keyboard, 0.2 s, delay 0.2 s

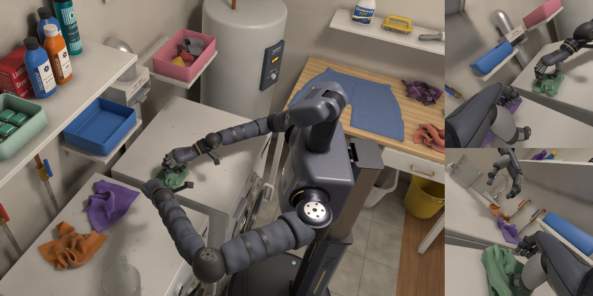R -142 1326 1157, -54 82 -18, -70 -56 -44, 44, tips 15 16 124, 21 74 126, 4 75 125, -13 75 122, -28 77 110. L -166 1232 952, 2 97 25, 53 21 -83, 56, tips 15 -11 124, 21 -82 125, 4 -82 125, -13 -82 122, -28 -85 109. Base. Camera 2224, 4 71 70, 100 -6 0

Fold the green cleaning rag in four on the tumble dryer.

R> a4 s2 thumb 0 2 1 L> x1
